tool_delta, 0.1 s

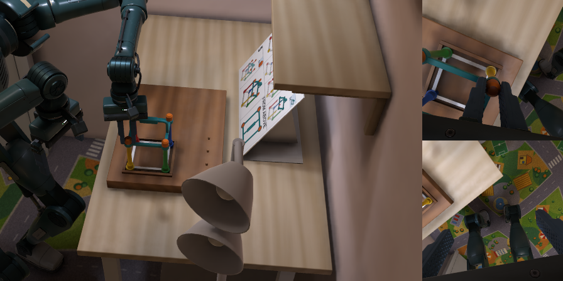R -284 946 853, 0 100 0, -47 0 -88, 110. L -167 1104 1052, 3 98 -18, -99 1 -12, 18. Base. Camera 1262, 4 72 69, 100 -5 0

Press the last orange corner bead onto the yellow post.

R501500500500500500500 L498500505500499500482 B500500500
